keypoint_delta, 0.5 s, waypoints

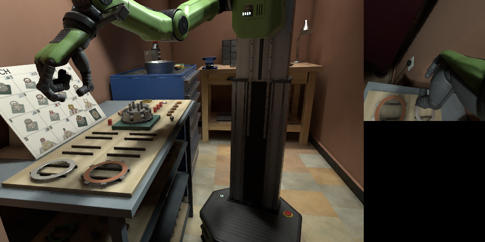R -225 92 447, 0 100 5, -54 4 -84, 14, tips 17 27 106, 17 68 108, 7 43 74, -10 41 65. Base. Camera 1121, -1 31 95, 100 5 0

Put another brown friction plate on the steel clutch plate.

R500618500502500503498501495t500500500i500500500m500500500r500500499 B500500500
